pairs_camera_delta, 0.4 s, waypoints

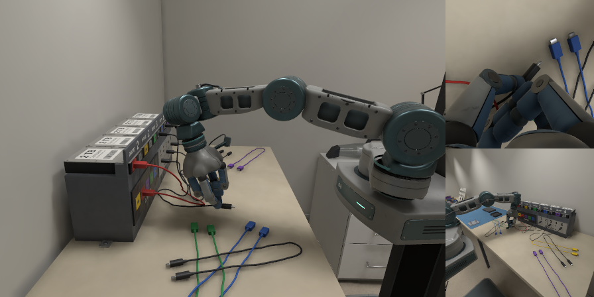R -14 143 750, 33 90 27, -12 32 -94, 0, tips 0 -3 154, -23 0 95, 0 11 155, 16 0 125. Base. Camera 434, 3 -94 -33

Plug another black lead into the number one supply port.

position x=+1 y=-5 z=-2 rotation rx=-0.1 ry=+0.1 rz=-0.2 thumb thumb_x=+0 thumb_y=+17 thumb_z=-12 index index_x=-1 index_y=+0 index_z=+3 middle middle_x=+0 middle_y=-18 middle_z=-12 ring ring_x=+4 ring_y=+0 ring_z=-5 | base forward=+0 left=+0 turn_left=+0.0
